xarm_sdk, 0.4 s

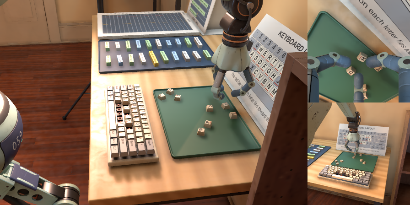R 587 51 40, 0 0 -100, 26 -97 0, 29, tips 0 -23 133, 20 11 132, -19 11 133. Base. Camera 325 -637 480, 8 83 -55, 100 -9 1
arm.set_servo_cartesian([587.3, 51.2, 39.9, 180.0, 0.3, 15.0])
arm.set_gripper_position(176)
arm.move_thumb(0.0, -23.3, 132.9)
arm.move_index(19.6, 11.0, 132.5)
arm.move_middle(-19.4, 11.1, 132.9)
base.move(0.0, 0.0, 0.0)

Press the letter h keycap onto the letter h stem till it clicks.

arm.set_servo_cartesian([589.4, 51.5, 24.2, 179.8, -0.1, 13.9])
arm.move_thumb(0.0, -23.1, 133.1)
arm.move_index(19.7, 11.0, 132.4)
arm.move_middle(-19.6, 11.1, 132.9)
base.move(0.0, -0.1, 0.0)
